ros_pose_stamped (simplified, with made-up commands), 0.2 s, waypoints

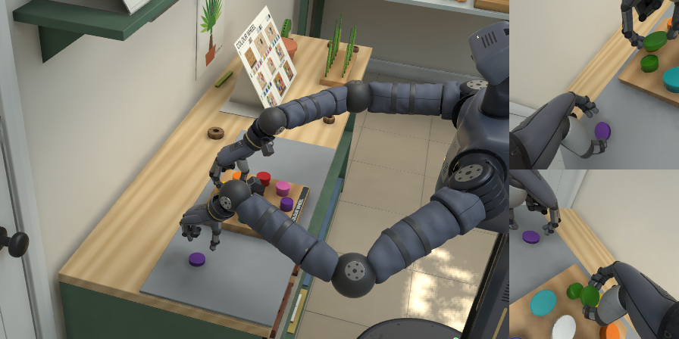R 672 84 100, 0 -1 -100, 94 33 -1, 35, tips 15 20 124, 24 70 126, 6 70 125, -10 42 56, -22 41 51. L 673 297 71, -1 0 -100, -94 35 1, 50, tips 15 -14 124, 24 -79 126, 6 -79 125, -10 -41 66, -22 -39 59. Base. Camera 277 1460 1111, 19 -81 -55, -96 -27 7
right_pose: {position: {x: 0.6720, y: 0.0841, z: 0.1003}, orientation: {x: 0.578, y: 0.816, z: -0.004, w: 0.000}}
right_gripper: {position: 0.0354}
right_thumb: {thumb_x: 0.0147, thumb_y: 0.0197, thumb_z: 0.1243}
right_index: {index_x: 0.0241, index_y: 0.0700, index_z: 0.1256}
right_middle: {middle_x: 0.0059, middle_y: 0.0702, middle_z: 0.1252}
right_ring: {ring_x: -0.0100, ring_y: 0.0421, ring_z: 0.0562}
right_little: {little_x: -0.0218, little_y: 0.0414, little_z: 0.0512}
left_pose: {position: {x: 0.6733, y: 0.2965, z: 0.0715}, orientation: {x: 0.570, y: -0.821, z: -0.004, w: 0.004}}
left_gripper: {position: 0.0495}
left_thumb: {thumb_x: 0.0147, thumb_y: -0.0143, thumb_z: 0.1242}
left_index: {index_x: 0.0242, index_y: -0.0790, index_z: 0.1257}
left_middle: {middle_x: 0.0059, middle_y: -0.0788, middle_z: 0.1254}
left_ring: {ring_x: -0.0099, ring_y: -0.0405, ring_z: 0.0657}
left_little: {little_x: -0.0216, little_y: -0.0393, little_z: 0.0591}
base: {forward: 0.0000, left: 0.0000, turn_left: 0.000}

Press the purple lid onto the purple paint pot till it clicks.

right_pose: {position: {x: 0.6753, y: 0.0946, z: 0.0908}, orientation: {x: 0.578, y: 0.816, z: 0.000, w: 0.002}}
right_gripper: {position: 0.0208}
right_thumb: {thumb_x: 0.0159, thumb_y: 0.0355, thumb_z: 0.1214}
right_index: {index_x: 0.0230, index_y: 0.0623, index_z: 0.1241}
right_middle: {middle_x: 0.0056, middle_y: 0.0627, middle_z: 0.1231}
right_ring: {ring_x: -0.0103, ring_y: 0.0420, ring_z: 0.0562}
right_little: {little_x: -0.0210, little_y: 0.0406, little_z: 0.0519}
left_pose: {position: {x: 0.6813, y: 0.3070, z: 0.0644}, orientation: {x: 0.571, y: -0.821, z: -0.004, w: 0.001}}
left_gripper: {position: 0.0499}
left_thumb: {thumb_x: 0.0146, thumb_y: -0.0143, thumb_z: 0.1242}
left_index: {index_x: 0.0246, index_y: -0.0790, index_z: 0.1257}
left_middle: {middle_x: 0.0058, middle_y: -0.0790, middle_z: 0.1254}
left_ring: {ring_x: -0.0099, ring_y: -0.0404, ring_z: 0.0654}
left_little: {little_x: -0.0213, little_y: -0.0393, little_z: 0.0592}
base: {forward: -0.0002, left: 0.0000, turn_left: 0.000}
